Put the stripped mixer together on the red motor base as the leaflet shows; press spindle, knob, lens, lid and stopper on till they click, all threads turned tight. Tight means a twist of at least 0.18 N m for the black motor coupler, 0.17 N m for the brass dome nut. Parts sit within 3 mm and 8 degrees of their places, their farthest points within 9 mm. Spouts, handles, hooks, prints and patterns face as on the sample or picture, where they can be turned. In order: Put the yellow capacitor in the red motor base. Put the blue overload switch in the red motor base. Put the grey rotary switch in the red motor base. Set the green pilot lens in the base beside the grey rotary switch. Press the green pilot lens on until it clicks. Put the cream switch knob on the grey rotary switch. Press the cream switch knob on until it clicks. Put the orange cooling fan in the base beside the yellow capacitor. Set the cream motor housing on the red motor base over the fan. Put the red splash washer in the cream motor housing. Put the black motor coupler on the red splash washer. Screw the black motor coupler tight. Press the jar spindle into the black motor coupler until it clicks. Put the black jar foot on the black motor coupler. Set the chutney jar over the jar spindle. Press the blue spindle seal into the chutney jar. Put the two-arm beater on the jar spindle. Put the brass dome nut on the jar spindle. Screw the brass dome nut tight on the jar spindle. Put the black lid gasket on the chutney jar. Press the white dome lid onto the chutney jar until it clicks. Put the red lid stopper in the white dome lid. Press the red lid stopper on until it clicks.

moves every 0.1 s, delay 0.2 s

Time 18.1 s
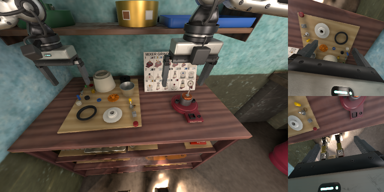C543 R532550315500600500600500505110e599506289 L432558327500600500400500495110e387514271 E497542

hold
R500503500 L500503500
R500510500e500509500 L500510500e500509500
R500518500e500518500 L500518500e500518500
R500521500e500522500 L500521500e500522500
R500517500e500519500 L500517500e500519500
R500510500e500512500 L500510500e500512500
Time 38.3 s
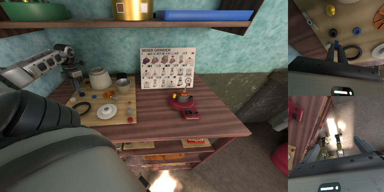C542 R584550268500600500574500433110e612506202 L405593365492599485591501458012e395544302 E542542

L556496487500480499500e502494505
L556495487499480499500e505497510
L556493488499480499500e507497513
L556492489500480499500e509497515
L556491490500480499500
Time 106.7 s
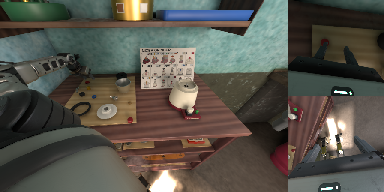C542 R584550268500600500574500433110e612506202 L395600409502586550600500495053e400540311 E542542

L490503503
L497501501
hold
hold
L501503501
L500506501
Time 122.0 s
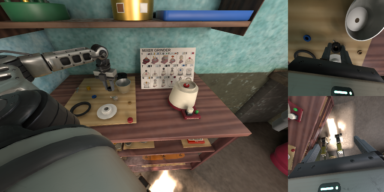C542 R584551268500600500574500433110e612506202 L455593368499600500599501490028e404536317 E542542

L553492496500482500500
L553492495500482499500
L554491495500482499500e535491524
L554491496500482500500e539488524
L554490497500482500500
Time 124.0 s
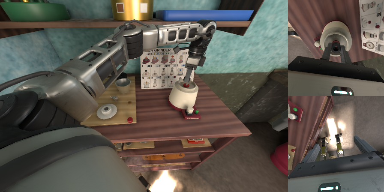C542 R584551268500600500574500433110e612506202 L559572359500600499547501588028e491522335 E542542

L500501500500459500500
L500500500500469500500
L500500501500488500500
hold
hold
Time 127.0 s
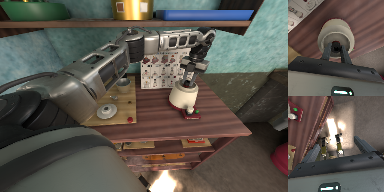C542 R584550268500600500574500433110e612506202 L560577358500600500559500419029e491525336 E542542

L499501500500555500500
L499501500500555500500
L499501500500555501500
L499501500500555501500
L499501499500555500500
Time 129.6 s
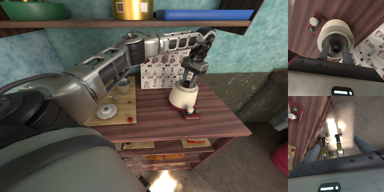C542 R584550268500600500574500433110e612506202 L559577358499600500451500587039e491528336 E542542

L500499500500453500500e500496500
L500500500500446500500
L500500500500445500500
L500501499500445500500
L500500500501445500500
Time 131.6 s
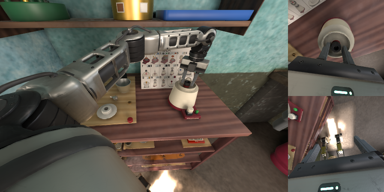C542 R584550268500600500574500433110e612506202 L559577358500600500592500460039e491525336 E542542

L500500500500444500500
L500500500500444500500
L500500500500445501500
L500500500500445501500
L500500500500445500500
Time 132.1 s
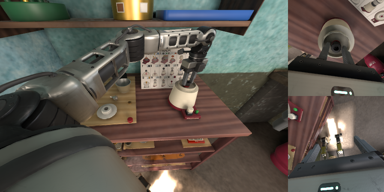C542 R584550268500600500574500433110e612506202 L559576358500600500582500557039e491524335 E542542

L500500500500445500500
L499500500500448500500
L500500500500467500500
hold
L500500500500498500500
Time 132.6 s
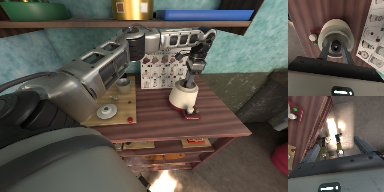C542 R584550268500600500574500433110e612506202 L559576358500600500501500600039e491523335 E542542

hold
hold
L500500500500500500488
hold
hold
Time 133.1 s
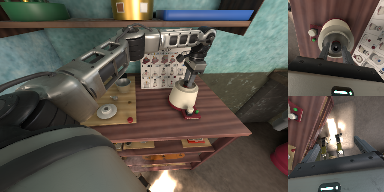C542 R584550268500600500574500433110e612506202 L559576358500600500496500600039e491523335 E542542

hold
L500500500500502500500
L500501500500509500500
L500502500500518500500
L500502500500534500500
L500502500500547500500
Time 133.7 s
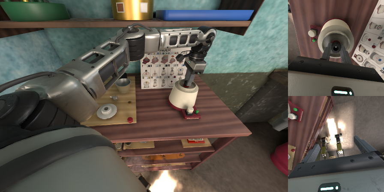C542 R584550268500600500574500433110e612506202 L559576358500600500505500600029e491524335 E542542

L500502499500554500500
L500502499500556500500
L500502499500556500500
L500502499500556500500
L500502499500556501500e501498499
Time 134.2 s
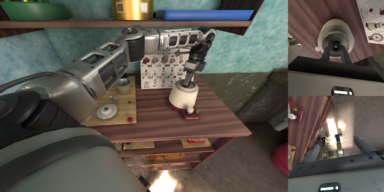C542 R584550268500600500574500433110e612506202 L559577358500600500580500560029e491525336 E542542

L500502499500556501500
L499502499499556501500
L499502499499556500500
L499501499500556500500
L499501499500556501500
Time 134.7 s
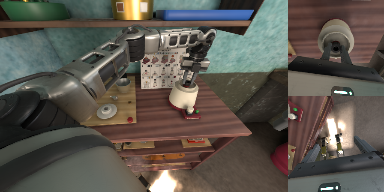C542 R584550268500600500574500433110e612506202 L560576358500600500589500454029e491525335 E542542

L499501499500556501500
L499501499500556501500
L499501499499555500500
L499501499499555501500
L499501499500556501500
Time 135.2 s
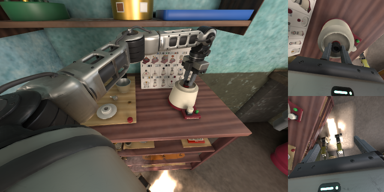C542 R584550268500600500574500433110e612506202 L560576358500600500518500402029e491526336 E542542

L499501500500556500500
L499501500500556500500
L499501500500555501500
L499501500500555501500
L499501500500555500500
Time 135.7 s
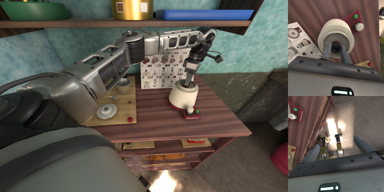C542 R584550268500600500574500433110e612506202 L560577358500600500426500433029e491527336 E542542

L499501500499556500500
L499501500500556501500
L499501500500555501500
L500501500500555500500
L500501500500555500500
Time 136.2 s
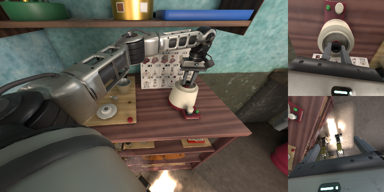C542 R584550268500600500574500433110e612506202 L560577358500600501404500527029e491527336 E542542

L500501500500552500500
L500501500500533501500
L500500500500513501500
hold
hold
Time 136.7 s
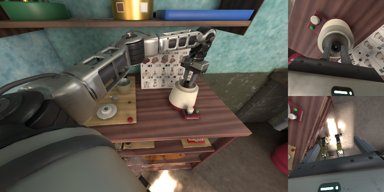C542 R584550268500600500574500433110e612506202 L560577358500600500452500588029e491528336 E542542

L500500500500499500510
hold
hold
hold
L500500500500499500500
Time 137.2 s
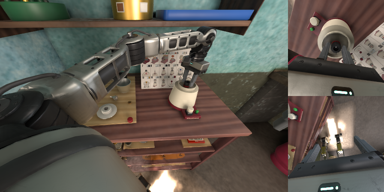C542 R584550268500600500574500433110e612506202 L559577358500600500452500588039e491528336 E542542

L500500500500492500500
L500500501500482500500
L500500501500466500500
L501500500500453500500e500495499
L500499500500446500500
L500499500500445499500
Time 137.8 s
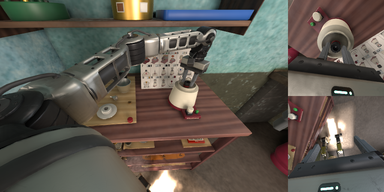C542 R584550268500600500574500433110e612506202 L559577358499600500424500565039e492527336 E542542

L500500500500445500500
L500500500500445500500
L500500500500444500500
L500500500500444500500
L500500500500445500500
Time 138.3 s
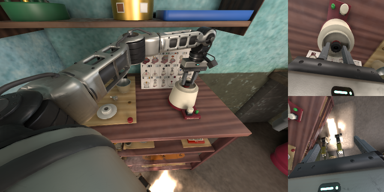C542 R584551268500600500574500433110e612506202 L560577358500600500404500471039e491527336 E542542

L500500500501445500500
L500500500501445500500
L500500500500445500500
L500500500500444500500
L500500500500444500500
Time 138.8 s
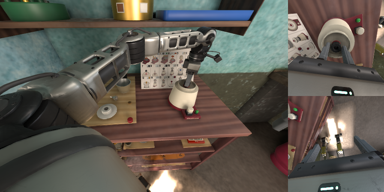C542 R584550268500600500574500433110e612506202 L560577358500600500474500403039e491526336 E542542

L500500500500445500500
L500500500500445500500
L500500500500445500500
L500500500501445500500
L500500500501444500500
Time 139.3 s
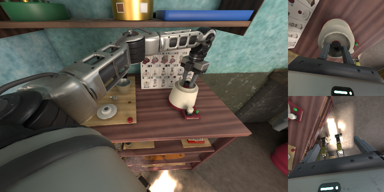C542 R584550268500600500574500433110e612506202 L560577358500600500569500427039e491526335 E542542

L500500500500444500500
L500500500500445500500e500495499
L500500500500445500500
L500500500500445500500
L500500500500445500500
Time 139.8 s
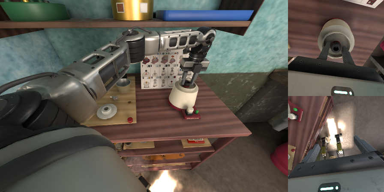C542 R584551268500600500574500433110e612506202 L560577358500600500598500520039e491524335 E542542

L500500500500445500500
L500500499500444500500
L500500500500444500500
L500500500500448500500
L500500500500467500500
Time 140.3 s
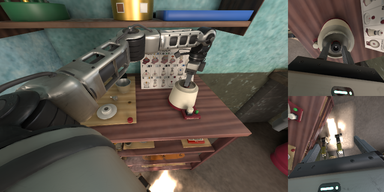C542 R584551268500600500574500433110e612506202 L560577358500600500534500594039e491524335 E542542

hold
hold
hold
L500500500500500500488
hold
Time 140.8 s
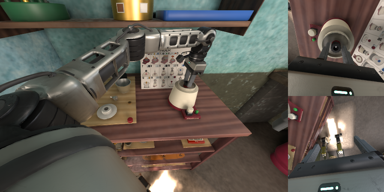C542 R584551268500600500574500433110e612506202 L560577358500600500496500600039e491524335 E542542

hold
hold
L500500500500505500500
L500501500500513500500
L500502500500526500500
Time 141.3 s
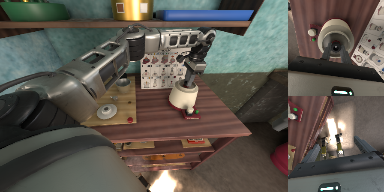C542 R584551268500600500574500433110e612506202 L560577358500600500498500600028e491524335 E542542

L500502500500541500500
L500502500500551500500
L500502500500555500500
L500502500500556500500
L500502500500556500500
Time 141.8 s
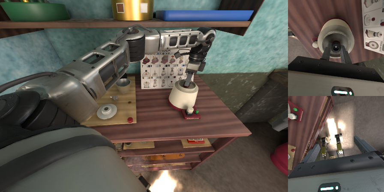C542 R584551268500600500574500433110e612506202 L560577358500600500573500568029e491525335 E542542

L500502500500556500500
L500502500500556500500
L500502500500555500500
L500502500500555500500
L500501500500556500500
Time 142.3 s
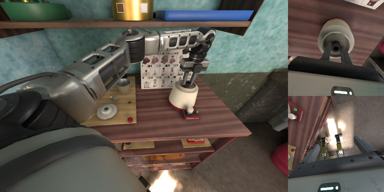C542 R584551268500600500574500433110e612506202 L560577358500600500599500483029e491526336 E542542

L500501500500556500500
L500501500500556500500
L500501500500555500500
L500501500500555500500
L500501500500555500500
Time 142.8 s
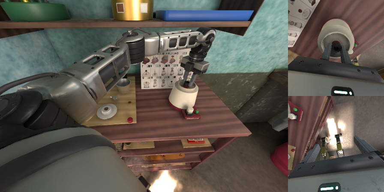C542 R584551268500600500574500433110e612506202 L560577358500600500528500404029e491527336 E542542

L500501500500556500500
L500501500500556500500
L500501500500555500500
L500501500500555500500
L500501500500556500500
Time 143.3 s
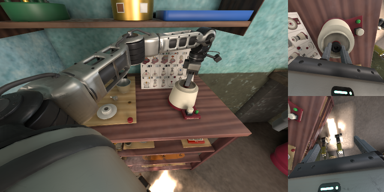C542 R584551268500600500574500433110e612506202 L560577358500600500434500425028e491527336 E542542

L500501500500556500500
L500501500500555500500
L500501500500555500500
L500501500500555500500
L500501500500556500500
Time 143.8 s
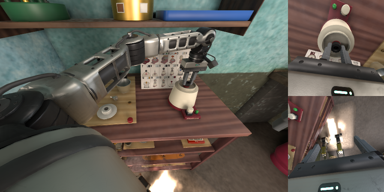C542 R584551268500600500574500433110e612506202 L560577358500600500400500507028e491528336 E542542

L500501500500556500500
L500501500500555500500
L500501500500543500500
L500501500500522500500
hold
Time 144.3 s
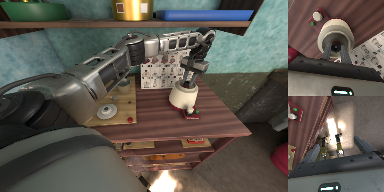C542 R584551268500600500574500433110e612506202 L560577358500600500448500585028e491529336 E542542

hold
L500501500500500500510
hold
L500500500500499500500
hold
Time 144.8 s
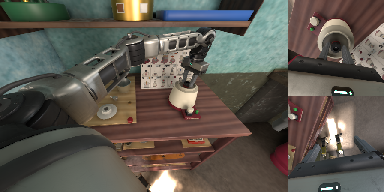C542 R584551268500600500574500433110e612506202 L559578358500600500453500588038e491529336 E542542

L500499500500498500500e499494499
L500499501500492500500e499494499
L501499501500482500500
L501499500500467500500
L500500499500455500500
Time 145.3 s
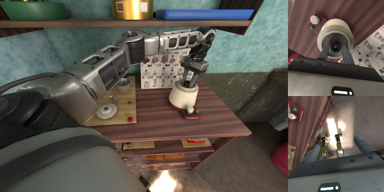C542 R584550268500600500574500433110e612506202 L560577358500600500442500581038e491527336 E542542

L499500500500449500500
L500500500500447500500
L500500500500447500500
L500500500500447500500
L500500500500447500500
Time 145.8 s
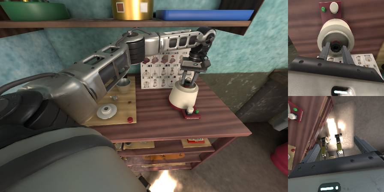C542 R584550268500600500574500433110e612506202 L560577358500600500400500504038e491527336 E542542

L500500500500447500500
L500500500500448500500
L500500500500448500500
L500500500501447500500
L500500500501447500500
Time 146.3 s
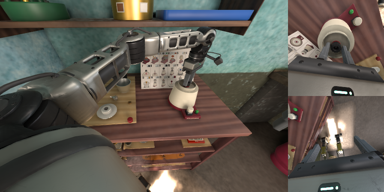C542 R584550268500600500574500433110e612506202 L560577358500600500439500420038e491526336 E542542

L500500500500447500500
L500500500500447500500
L500500500500447500500
L500500500500447500500
L500500500500447500500
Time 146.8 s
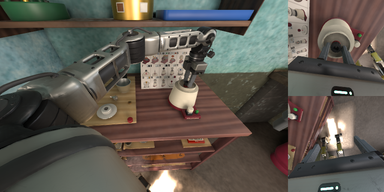C542 R584550268500600500574500433110e612506202 L560577358500600500541500409038e491526335 E542542

L500500500500448500500
L500500500500448500500
L500500500500447500500
L500500500500447500500
L500500500501447500500
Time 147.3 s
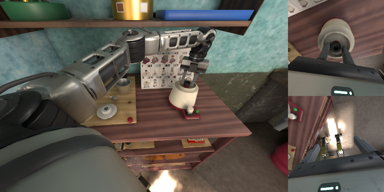C542 R584550268500600500574500433110e612506202 L560577358500600500596500472038e491525335 E542542

L500500500501447500500
L500500500500447500500e499494499
L500500500500447500500
L500500500500447500500
L500501500500448500500
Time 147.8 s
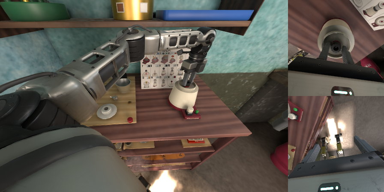C542 R584550268500600500574500433110e612506202 L560577358500600500577500564038e491524335 E542542

L500500501500451500500
L500500500500469500500
L500500500500488500500
hold
hold
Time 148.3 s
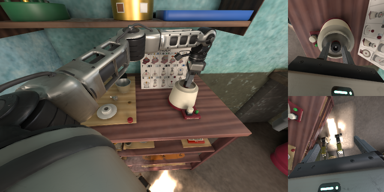C542 R584551268500600500574500433110e612506202 L560577358500600500521500598038e491523335 E542542

L500500499500500500488
hold
hold
hold
L500500500500502500500
L500500500500509500500
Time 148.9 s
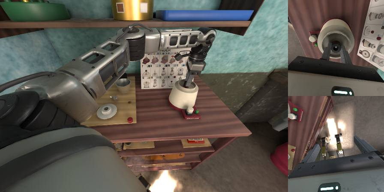C542 R584551268500600500574500433110e612506202 L560577358500600500521500598029e491523335 E542542

L500501500500518500500
L500501500500532500500
L500501500500544500500
L500501500500549500500
L500501500500550500500
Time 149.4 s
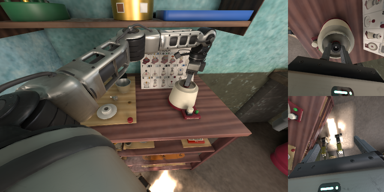C542 R584550268500600500574500433110e612506202 L560577358500600500561500579029e491524335 E542542

L500501500499551500500
L500501500500551500500
L500501500500551500500
L500501499500551500500
L500500500500551500500
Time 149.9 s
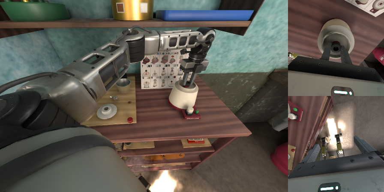C542 R584551268500600500574500433110e612506202 L560578358500600500600500500029e491525335 E542542

L500500500500552500500
L500500500500552500500
L500500500500551500500
L500500501500551500500
L500500500500548500500
